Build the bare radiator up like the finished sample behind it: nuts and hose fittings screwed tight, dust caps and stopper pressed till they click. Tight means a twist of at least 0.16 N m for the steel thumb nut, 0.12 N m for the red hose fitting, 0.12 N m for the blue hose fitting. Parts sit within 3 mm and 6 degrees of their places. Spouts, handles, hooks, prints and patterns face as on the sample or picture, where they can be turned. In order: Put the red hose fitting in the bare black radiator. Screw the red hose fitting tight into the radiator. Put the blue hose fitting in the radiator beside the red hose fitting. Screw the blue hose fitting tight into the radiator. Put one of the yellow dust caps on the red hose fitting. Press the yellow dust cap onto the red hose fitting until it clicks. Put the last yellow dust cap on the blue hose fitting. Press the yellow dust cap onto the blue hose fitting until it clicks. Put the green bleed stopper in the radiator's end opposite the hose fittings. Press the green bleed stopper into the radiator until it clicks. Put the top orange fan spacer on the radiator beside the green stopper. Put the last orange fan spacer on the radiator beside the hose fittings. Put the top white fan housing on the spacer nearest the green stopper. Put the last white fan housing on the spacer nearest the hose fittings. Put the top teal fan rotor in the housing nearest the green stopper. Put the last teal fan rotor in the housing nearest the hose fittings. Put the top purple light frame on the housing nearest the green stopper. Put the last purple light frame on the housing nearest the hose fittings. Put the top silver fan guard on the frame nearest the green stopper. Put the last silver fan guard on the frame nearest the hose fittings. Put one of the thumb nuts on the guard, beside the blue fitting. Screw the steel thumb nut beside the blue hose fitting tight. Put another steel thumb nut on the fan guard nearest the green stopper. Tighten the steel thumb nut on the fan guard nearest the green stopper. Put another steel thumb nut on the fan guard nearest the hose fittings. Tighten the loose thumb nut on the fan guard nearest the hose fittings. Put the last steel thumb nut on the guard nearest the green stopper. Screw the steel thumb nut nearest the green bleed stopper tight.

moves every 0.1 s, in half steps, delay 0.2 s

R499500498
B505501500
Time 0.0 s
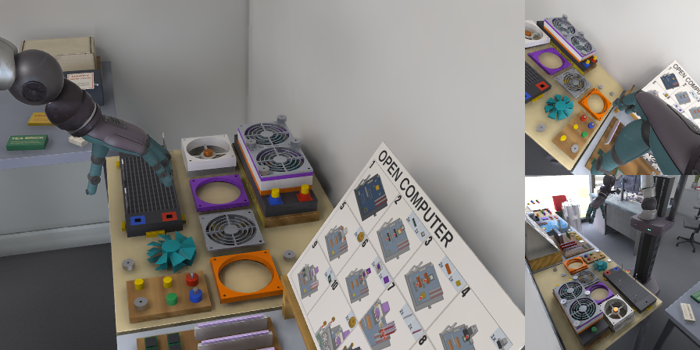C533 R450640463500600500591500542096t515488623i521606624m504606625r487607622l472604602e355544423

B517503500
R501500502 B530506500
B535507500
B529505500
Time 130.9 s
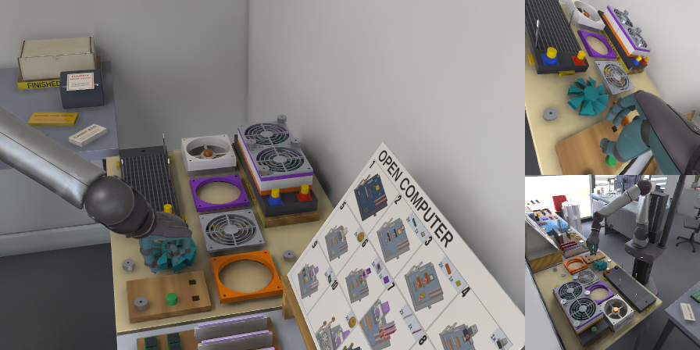C533 R461693472500600501563499578030t515524624i524570626m506569626r490540566l478540559e374596463

R506502475
hold
R499500496
hold
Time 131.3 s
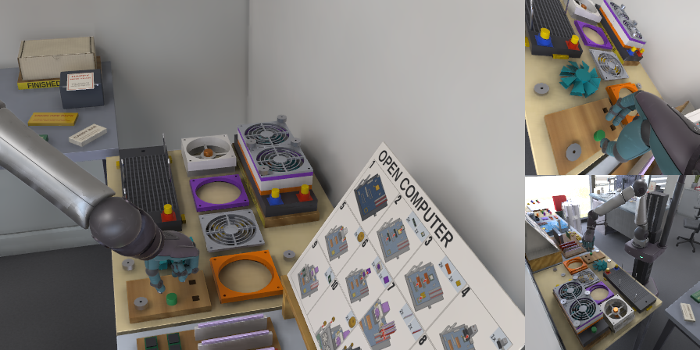C533 R465693462500600501562499579030t515524624i524570626m506569626r490540566l478540559e380597463

hold
R499508498499500498500
R498518501
R498532501
R498542501
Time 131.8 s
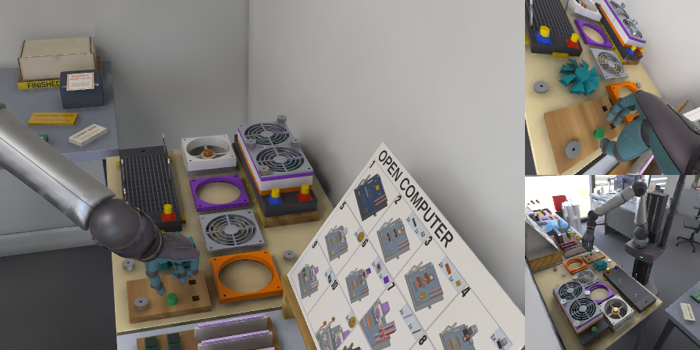C533 R465694461500600501562500579030t515524624i524570626m506569626r490540566l478540559e380597463

R499542498499500498500
R499534498
R499520498
hold
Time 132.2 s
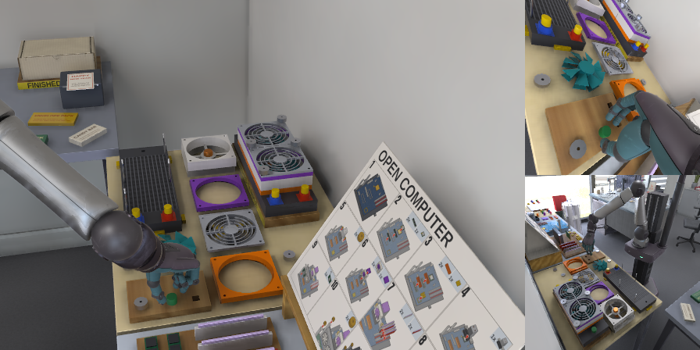C533 R465701461500600500562500579030t515524624i524570626m506569626r490540566l478540559e383598463

hold
hold
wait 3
R497498500
hold
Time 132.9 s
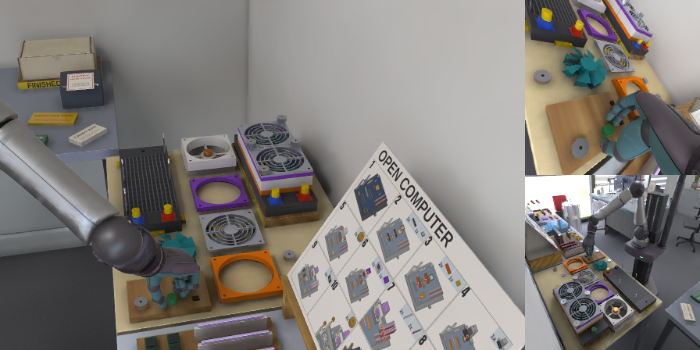C533 R465702461501600500562500579030t515524624i524570626m506569626r490540566l478540559e385599463

hold
Rt500505500i500494500m500494500
hold
Ri500494500m500494500
Rt500504500i500493500m500494500
Rt500504500i500494500m500494500
Rt500504500i500493499m500494499
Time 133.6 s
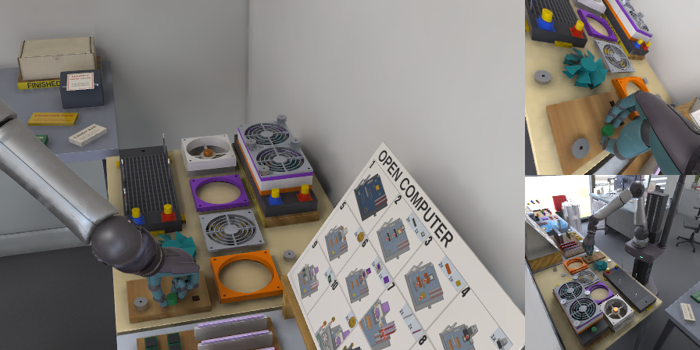C533 R465702461501600500562500579020t515529624i524564626m506563626r490540566l478540559e385599463

Rt500501500i500498499m500498499
Rt500505498i499497498m500497498
Rt501510497i499495499m500496498r500500497l501500498
Rt501513496i499494498m500495497
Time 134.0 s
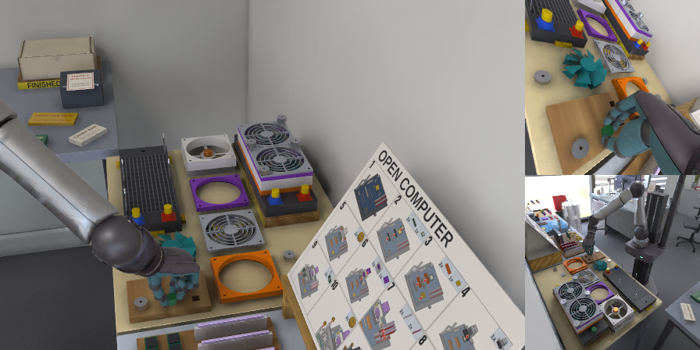C533 R465702461501600500562500579014t515530625i524559626m506559626r490540566l478540559e385599463

R497492500m500495498r500500497l501500497
R499480498i498494498m500494498r500500497
R499460498r500500497l500500498
R499442498500498500500r500500497l500500498
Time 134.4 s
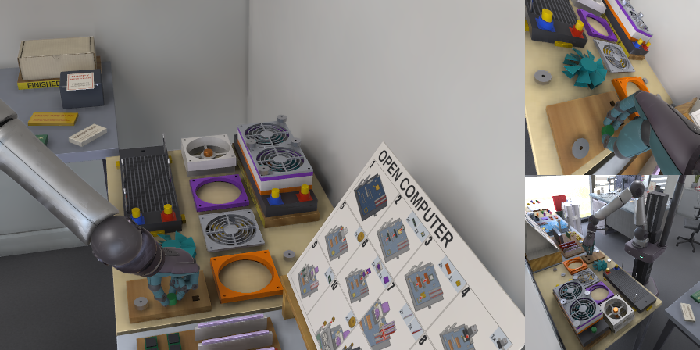C533 R465702461501600500562500579012t515531624i524558626m506559625r490540563l479540558e385599463

R494432518
R485432550500496500500r500501497l500501498
R475444585500496500500
R469460613500496500500l500501498
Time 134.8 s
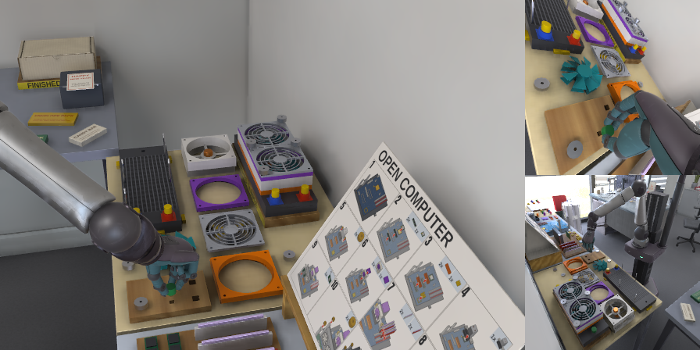C533 R465694462501600500561500579012t515531624i524558626m506559626r490540560l479540555e380597462

R466478628500496500500
R464488635500496500500r499501499l500501498
R463494638500496500500
R460496638500496500500
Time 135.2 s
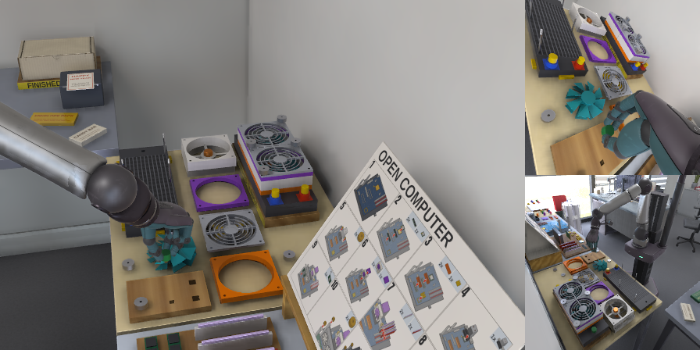C533 R461687478500600500559500580012t515531624i524558626m506559626r490541558l478541553e369595462

R462496639500494500500r500501499
R462496639
R463496638503496500500
R463494638503496500500
